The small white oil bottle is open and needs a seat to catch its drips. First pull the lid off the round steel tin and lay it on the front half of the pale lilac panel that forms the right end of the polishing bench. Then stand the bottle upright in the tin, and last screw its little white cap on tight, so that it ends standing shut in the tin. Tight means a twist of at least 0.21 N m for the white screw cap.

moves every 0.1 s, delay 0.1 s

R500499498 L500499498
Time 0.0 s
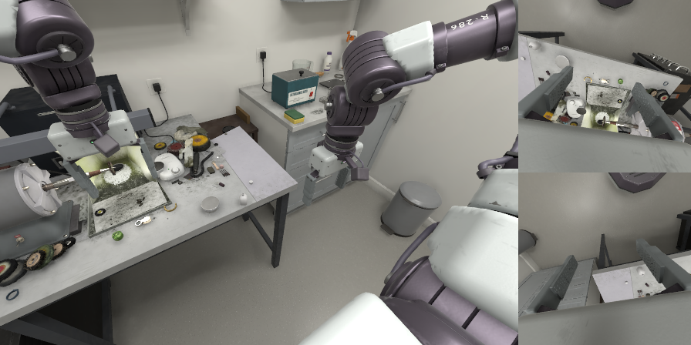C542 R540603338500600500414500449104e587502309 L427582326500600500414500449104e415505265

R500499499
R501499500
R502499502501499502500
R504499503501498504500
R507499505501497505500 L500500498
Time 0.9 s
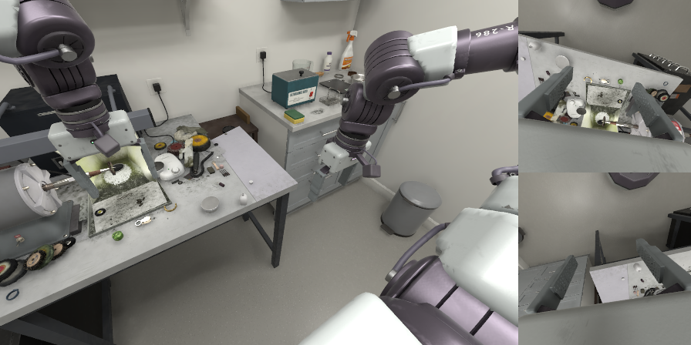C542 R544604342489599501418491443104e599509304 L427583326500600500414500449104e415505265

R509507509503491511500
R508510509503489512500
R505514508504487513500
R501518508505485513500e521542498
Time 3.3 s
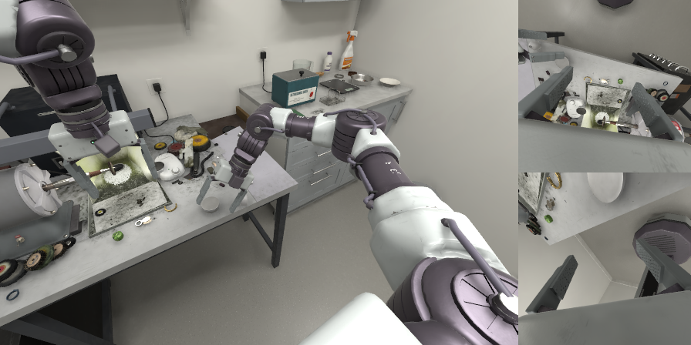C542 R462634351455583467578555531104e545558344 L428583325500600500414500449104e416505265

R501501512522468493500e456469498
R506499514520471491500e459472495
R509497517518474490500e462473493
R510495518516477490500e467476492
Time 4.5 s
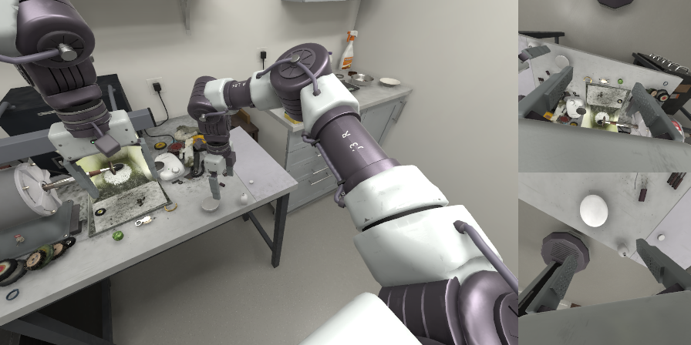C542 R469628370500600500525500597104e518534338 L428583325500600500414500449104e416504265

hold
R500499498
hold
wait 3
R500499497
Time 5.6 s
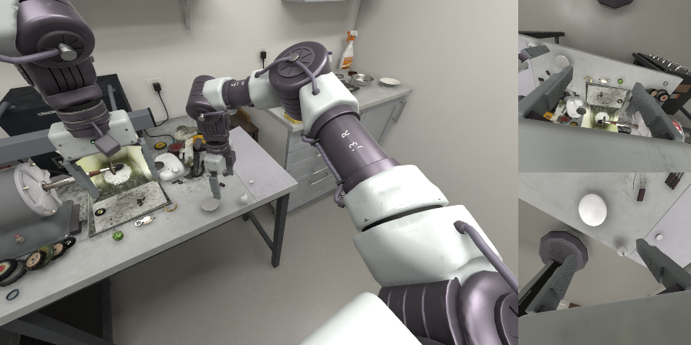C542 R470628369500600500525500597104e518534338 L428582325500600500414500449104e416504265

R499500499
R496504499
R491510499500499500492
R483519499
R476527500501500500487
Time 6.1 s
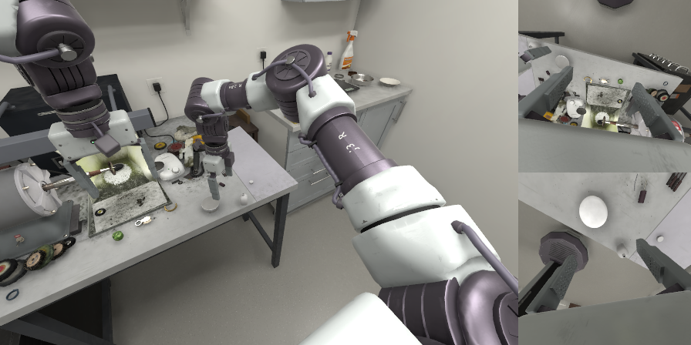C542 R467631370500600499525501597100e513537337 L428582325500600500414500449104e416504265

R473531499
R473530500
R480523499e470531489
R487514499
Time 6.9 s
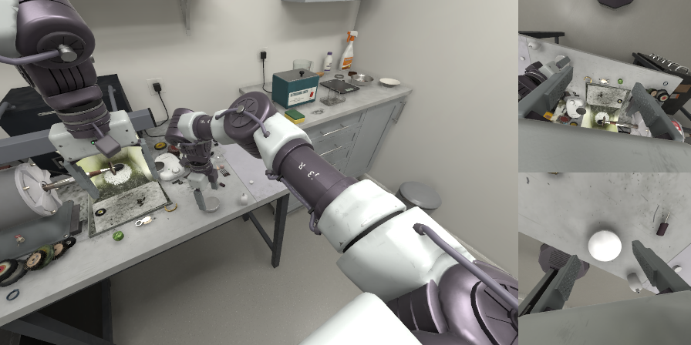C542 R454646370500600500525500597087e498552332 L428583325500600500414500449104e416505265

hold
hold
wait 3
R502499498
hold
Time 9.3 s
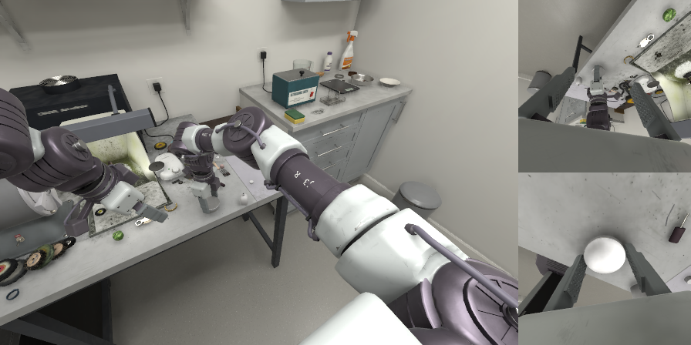C542 R454656371500600500525500597066e497559332 L433604327511589543425478563097e391514251

L508520507518532515500
L508520508519531517500
L508520509520531519500
L509520510520530521497
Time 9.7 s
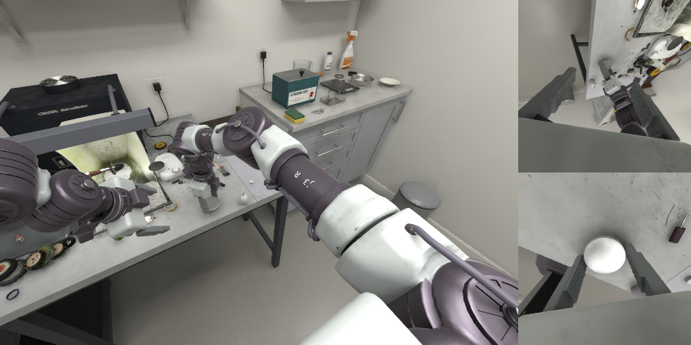C542 R454656371500600500525500597066e497559332 L436612331515579559467447578094e386524252

L509520512521529523500e484546504
L509520513521527524500e484551502
L509520513521525524500e488550502
L509518514521523524497e491551501
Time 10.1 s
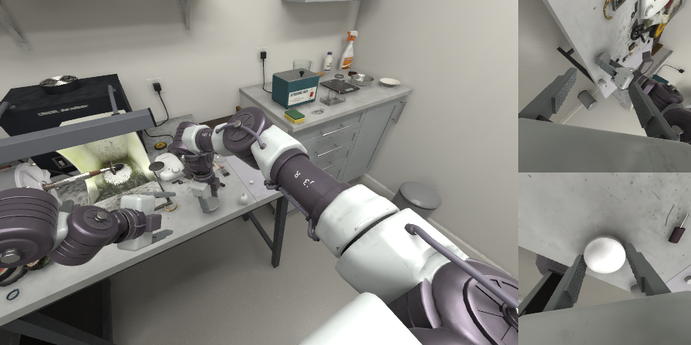C542 R454656371500600500525500597066e497559332 L439621336518565574519424562091e381542253

R502496498 L509517515521521525500e492553498
R502491498e497502499 L509517515521520526500e495558497
R502483498e499492499 L510518516521518527500e501556500
R502477498e499485499 L510516517521517527497e506553502
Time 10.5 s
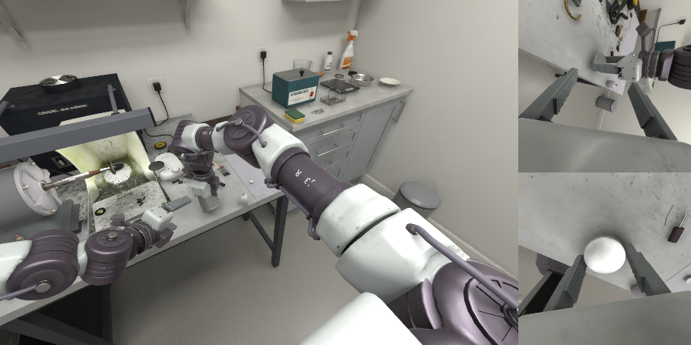C542 R454653370500600500525500597066e498556333 L443628342521550584561426529088e379562253

R502476498e499484499 L511517517520515527500e510553501
R502477498 L510515517520513527500e513548502
R502481498 L509513517519511525500e517541506
R501487498 L509512516519510524500e518538505
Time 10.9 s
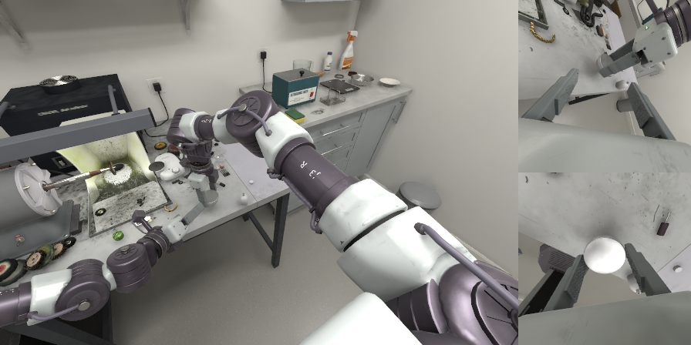C542 R454645370500600500525500597066e500550333 L446636349523534591587452496085e384581254

R501493498 L509512516518508523500e520534507
L509512516516506522497e522529509
L509511515515505520500e521529505
L508509512513504518500e519526503
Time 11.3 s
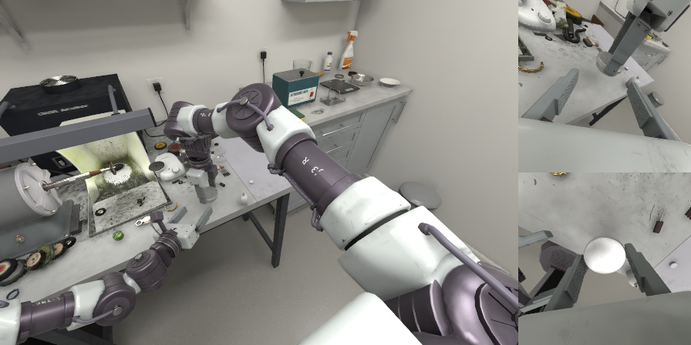C542 R454642370500600500525500597066e500548333 L450641356524520595597485479082e392593257

L505506507508503511500
L502500502503501504500
hold
hold
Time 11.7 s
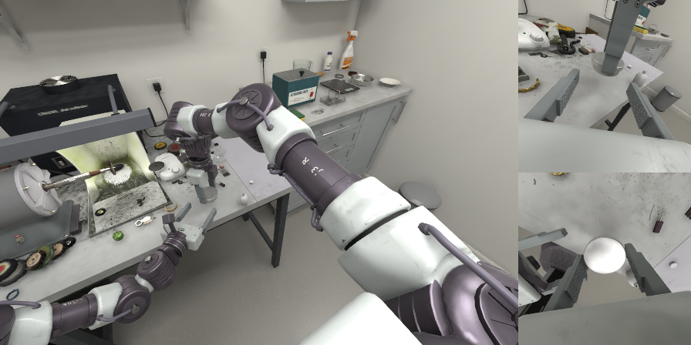C542 R454642370500600500525500597066e500549333 L451643359525514596597500475082e394597257

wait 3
L501499499
hold
hold
L502500504
L504501510501500500496
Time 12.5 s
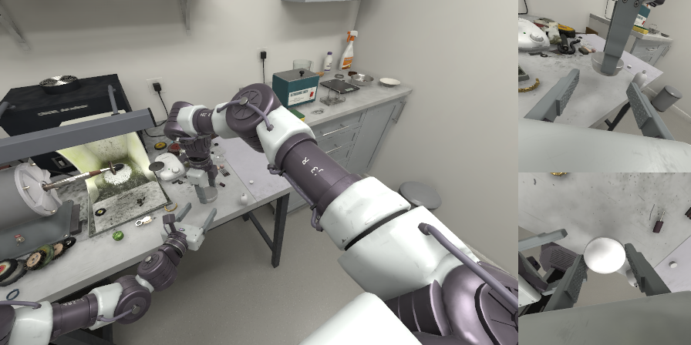C542 R454642370500600500525500597066e500549333 L451643360525514596597500475082e395597258

L506502519
L507503524500500500495
L507502525
L506502520
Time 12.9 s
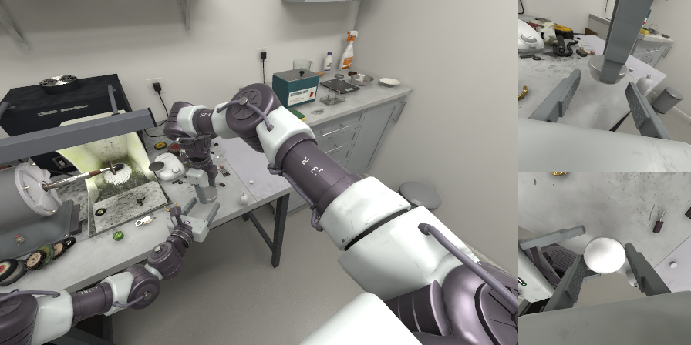C542 R454642370500600500525500597066e500549333 L454645370525514596597500475077e401599262

L504501514
L503500509
L502500504
hold
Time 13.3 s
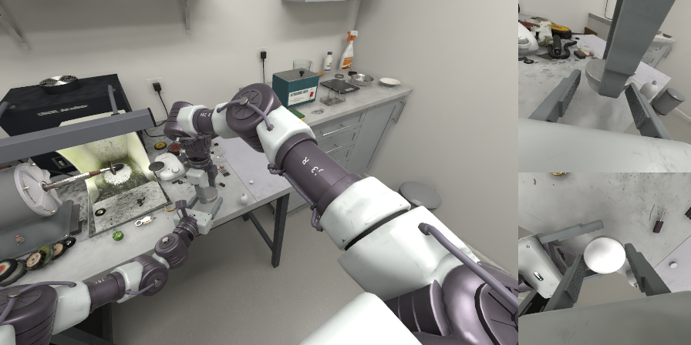C542 R454642370500600500525500597066e500548333 L455646374525514596597500475077e405600265

hold
L500499498500500500469
hold
L500499499
hold
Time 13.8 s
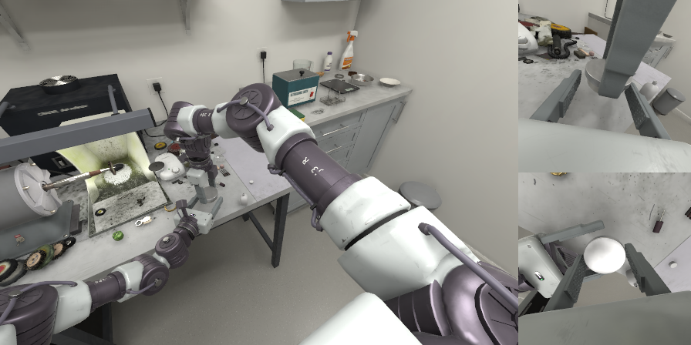C542 R454642370500600500525500597066e500548333 L455646374525514596597500475069e405600265

hold
hold
hold
hold
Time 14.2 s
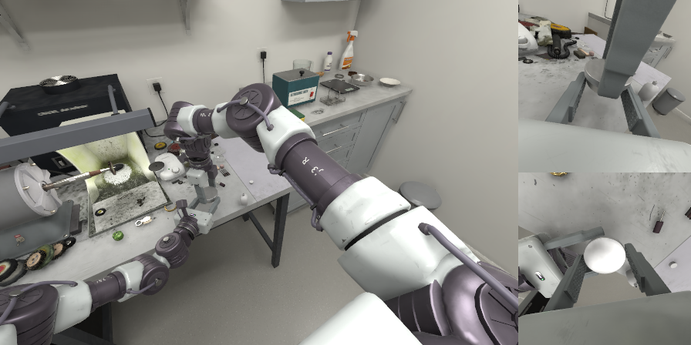C542 R454642370500600500525500597066e500548333 L455646374525514596597500475057e405600265

hold
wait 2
R502495498
R503490499
R505483500
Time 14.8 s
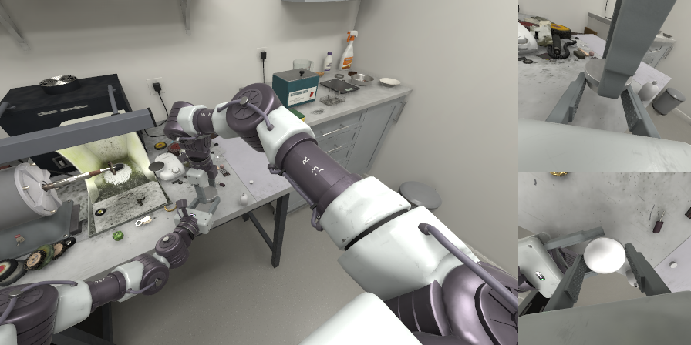C542 R454641370500600500525500597066e500547333 L455646374525514596597500475057e405600265

R509480502
R520484508
R532491514
R543498520
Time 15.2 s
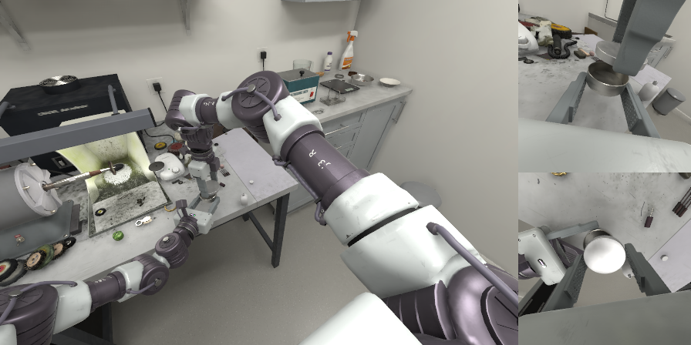C542 R460635373500600500525500597066e507543336 L455646374525514596597500475057e405600265

R547501522
R550503523
R549503523
R550503524e524511508
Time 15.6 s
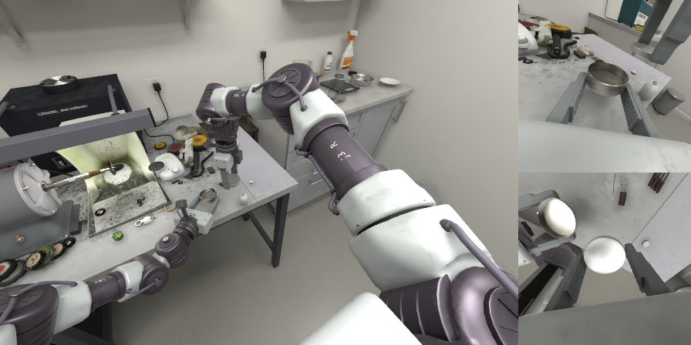C542 R478636383500600500525500597066e520542340 L455646374525514596597500475057e405600264

R550503524
R549505523
R548507523e512515504
R541516519e505525503
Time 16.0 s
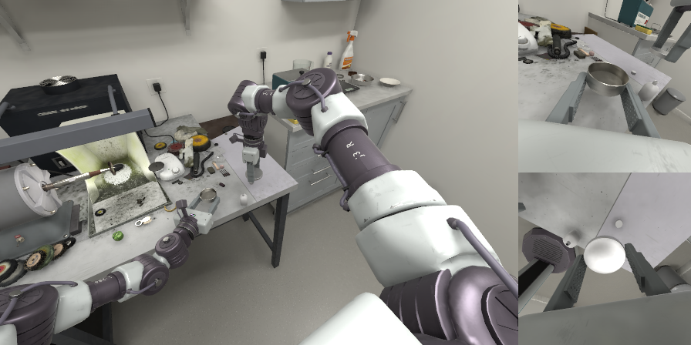C542 R499638394500600500525500597066e530547343 L455646374525514596597500475057e405600264

R531527513
R518534507
R507534502e487534498
R501529498
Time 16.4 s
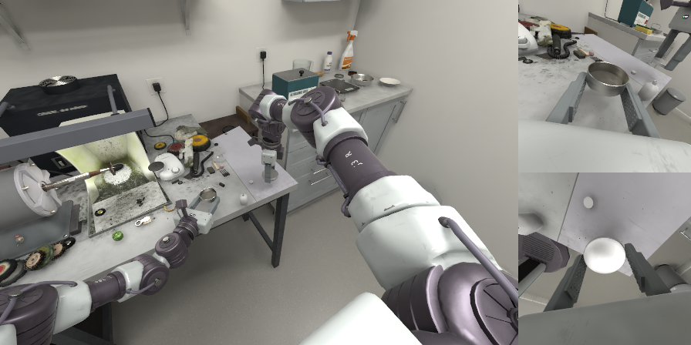C542 R510649399500600499525501597066e529558343 L455646374525514596597500475057e404600264

R500523497
R500515497
R501510497500500500510
R500504497500500500507
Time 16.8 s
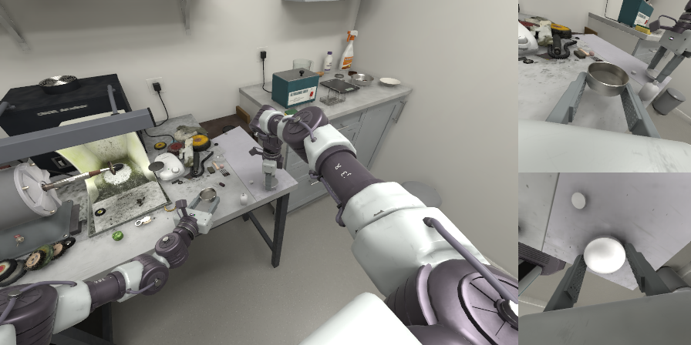C542 R510658400500600500525500597066e526565342 L455646374525514596597500475057e404599264

R500501497
hold
hold
hold
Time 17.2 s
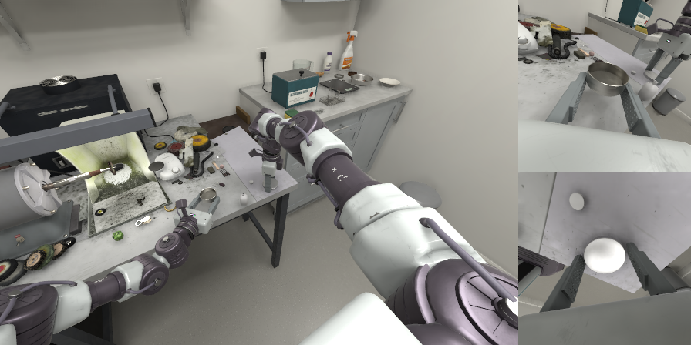C542 R510659400500600500525500597072e526566343 L455645374525514596597500475057e405600265

R501494496
R501485496500500500503 L500499499
R501470496
R498459495
R488454489
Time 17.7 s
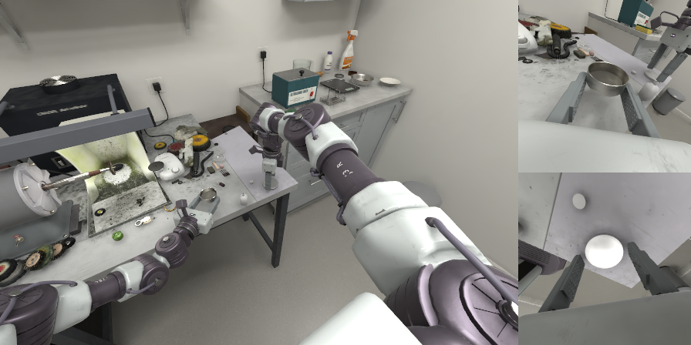C542 R510651399500600500525500597075e530557343 L455646374525514596597500475057e404599264

R476458483
R463471477
R454485473500500500503
R450493470
